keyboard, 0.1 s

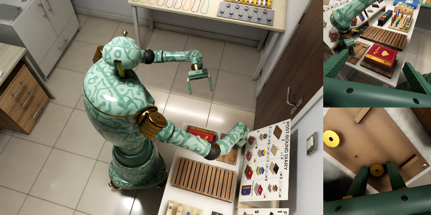R 416 1501 621, 0 100 0, -67 0 74, 38. L 211 1247 862, 14 40 -90, -98 19 -7, 110. Base. Camera 1521, -1 86 51, 100 2 0

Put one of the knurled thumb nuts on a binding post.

R> x38
